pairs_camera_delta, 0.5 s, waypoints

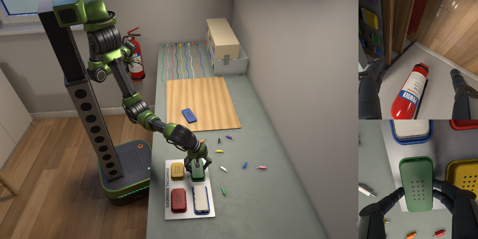R 86 229 1113, 4 74 67, -100 6 0, 50, tips 0 -34 144, 12 34 146, -12 33 146. L -376 -427 1932, 23 35 91, -87 49 3, 126, tips 0 75 145, 12 -74 147, -12 -74 147. Base. Camera 1813, -6 -74 -67

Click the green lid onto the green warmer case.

R: position x=-1 y=+12 z=+14 rotation rx=-0.4 ry=+0.3 rz=-0.7 grip=-15 thumb thumb_x=+0 thumb_y=+33 thumb_z=-12 index index_x=+0 index_y=-29 index_z=-8 middle middle_x=+0 middle_y=-29 middle_z=-8 | L: position x=+0 y=+0 z=+1 rotation rx=+0.0 ry=+0.0 rz=+0.0 | base forward=+0 left=+0 turn_left=+0.0
